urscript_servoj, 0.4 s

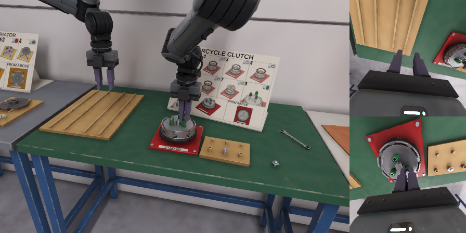R joints -33 -9 -25 94 42 -59 163, 163 -81 101, 0 0 -100, -7 -100 0, 9. L joints 7 51 -65 115 -54 -57 -54, 181 213 177, 0 0 -100, 8 -100 0, 32. Torso joints 755. Base. Camera -579 -187 488, 87 17 -46, 20 -98 3
servoj([-0.5827, -0.1559, -0.4404, 1.6424, 0.7388, -1.0247, 2.8477]) # right
rq_move(231) # right
servoj([0.1266, 0.8889, -1.1317, 2.0019, -0.9342, -0.9945, -0.9442]) # left
rq_move(169) # left
set_torso([0.755])
set_base([0.000, 0.000, 0.0000])

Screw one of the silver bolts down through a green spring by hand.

servoj([-0.5715, -0.1346, -0.4603, 1.6354, 0.7365, -1.0363, 2.8548]) # right
rq_move(199) # right
servoj([0.1265, 0.8880, -1.1329, 1.9997, -0.9301, -0.9941, -0.9478]) # left
set_base([0.000, 0.000, -0.0001])
